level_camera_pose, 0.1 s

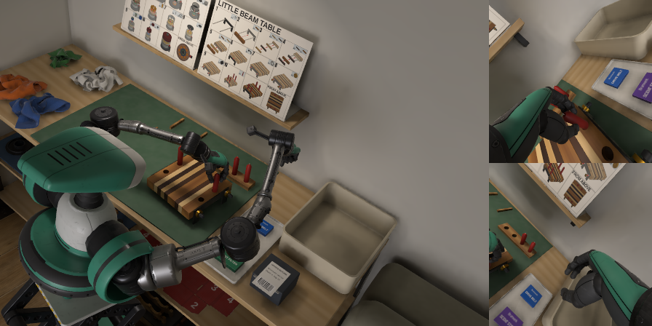R 262 1092 1205, 0 100 0, 42 0 91, 26, tips 15 26 125, 24 68 126, 7 67 125, -10 40 66, -21 39 60. L 72 1263 1290, 3 100 1, -87 3 -49, 16, tips 14 -30 124, 24 -61 125, 6 -60 125, -10 -43 56, -22 -42 51. Base. Camera 2232, 9 67 74, 99 -14 0
R566773551500600500542500591026t500500500i500500500m500500500r500500500l500500500 L518816572503600501413503451016t500500500i500500500m500500500r500500500l500500500 B500500500

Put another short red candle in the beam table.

Rm500501500r500500499 L518816572503600501413503450019t500501500i500497500m500496500
